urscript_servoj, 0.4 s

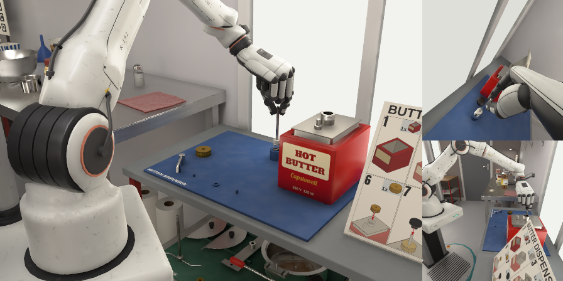R joints -48 41 75 -69 84 94, 636 397 167, 14 2 -99, 63 -77 8, 0, tips 21 55 176, 24 78 178, 9 62 93, -14 58 83, -30 59 75. Torso joints 508. Base. Camera 69 -598 552, 32 86 -39, 94 -35 -3
servoj([-0.8308, 0.7185, 1.3056, -1.2077, 1.4629, 1.6451])
rq_move(255)
set_thumb([0.021, 0.055, 0.176])
set_index([0.024, 0.078, 0.178])
set_middle([0.009, 0.062, 0.093])
set_ring([-0.014, 0.058, 0.083])
set_little([-0.030, 0.059, 0.075])
set_torso([0.508])
set_base([0.000, 0.000, 0.0000])

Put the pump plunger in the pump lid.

servoj([-0.8290, 0.6647, 1.2848, -1.2229, 1.5266, 1.5640])
set_thumb([0.023, 0.070, 0.171])
set_index([0.026, 0.063, 0.173])
set_middle([0.009, 0.063, 0.089])
set_ring([-0.015, 0.061, 0.079])
set_little([-0.030, 0.059, 0.073])
set_base([0.000, 0.000, 0.0003])
